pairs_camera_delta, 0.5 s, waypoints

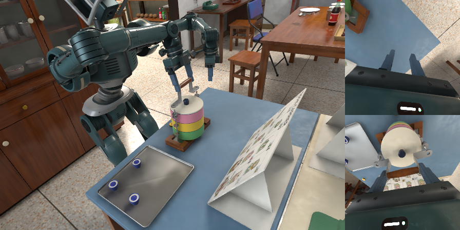R 48 -126 872, 31 86 41, 60 -51 61, 83. L 197 -200 1129, 11 82 56, 21 -57 79, 41. Base. Camera 667, -11 -81 -57

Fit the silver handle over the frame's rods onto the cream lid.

R: position x=+0 y=-1 z=+5 rotation rx=+0.1 ry=+0.0 rz=+0.0 grip=-18 | L: position x=+0 y=+0 z=+0 rotation rx=+0.1 ry=-0.2 rz=-0.1 | base forward=+0 left=+0 turn_left=+0.0
